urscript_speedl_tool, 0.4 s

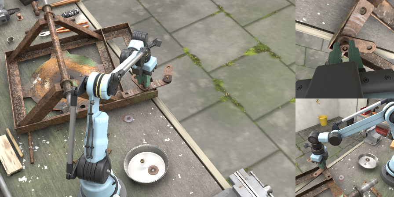R -83 1206 1103, 0 100 0, -87 0 49, 18. Camera 1299, -4 76 64, 100 6 0

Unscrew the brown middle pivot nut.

speedl(in_tool([-0.001, 0.001, 0.000, 0.00, 0.01, 0.05]), a=5)
rq_move(168)
